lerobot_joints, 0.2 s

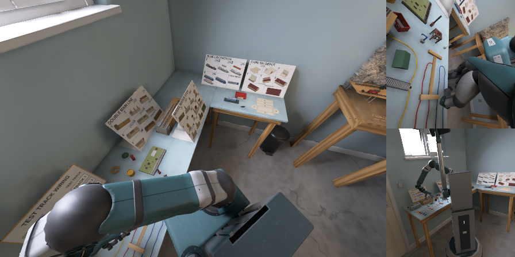R joints -77 50 93 78 153, 152 395 123, -29 -5 -96, 14 -99 1, 20, tips 17 22 106, 17 72 108, 6 44 74. Torso joints 772. Base. Camera 4 133 858, 53 -34 -78, -54 -84 0
{"j1.pos": -76.6, "j2.pos": 49.9, "j3.pos": 92.8, "j4.pos": 77.9, "j5.pos": 152.9, "grip.pos": 21, "thumb_x.pos": 16.8, "thumb_y.pos": 22.3, "thumb_z.pos": 106.3, "index_x.pos": 16.7, "index_y.pos": 71.6, "index_z.pos": 107.7, "middle_x.pos": 6.5, "middle_y.pos": 43.7, "middle_z.pos": 74.3, "t1.pos": 772.0, "forward.pos": 0.0, "left.pos": 0.0, "turn_left.pos": 0.0}

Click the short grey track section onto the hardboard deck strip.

{"j1.pos": -77.1, "j2.pos": 54.4, "j3.pos": 91.5, "j4.pos": 74.2, "j5.pos": 153.2, "grip.pos": 21, "thumb_x.pos": 16.7, "thumb_y.pos": 22.2, "thumb_z.pos": 106.3, "index_x.pos": 16.3, "index_y.pos": 71.5, "index_z.pos": 107.6, "middle_x.pos": 6.5, "middle_y.pos": 43.7, "middle_z.pos": 73.7, "t1.pos": 772.0, "forward.pos": 0.0, "left.pos": 0.0, "turn_left.pos": 0.0}
